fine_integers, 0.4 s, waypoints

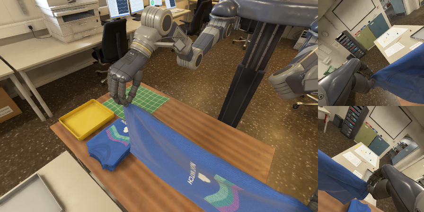R 766 -189 1217, 21 0 -98, 98 0 21, 0, tips 16 43 122, 21 57 125, 4 58 125, -12 53 122, -27 55 109. L 765 251 1216, 20 0 -98, -98 0 -20, 1, tips 16 -43 122, 21 -60 125, 4 -59 124, -12 -56 122, -28 -57 109. Base. Camera 977 95 1514, -58 -46 -68, -63 78 1
76591,-18947,121686,21072,21142,2216,0,1589,4271,12184,2090,5720,12492,445,5762,12482,-1204,5299,12188,-2744,5463,10922,76472,25068,121628,-21151,21117,-2195,126,1610,-4317,12150,2053,-5954,12482,429,-5932,12438,-1218,-5577,12151,-2751,-5736,10938,0,0,0

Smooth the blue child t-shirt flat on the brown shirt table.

76743,-18959,121832,21064,21124,2235,0,1688,5265,11787,2039,4930,12197,436,5248,12314,-1205,5292,12189,-2736,5459,10924,76731,25009,121854,-21142,21099,-2329,0,1621,-5087,11839,2019,-5168,12197,421,-5720,12312,-1220,-5616,12153,-2741,-5780,10940,0,-1,-1
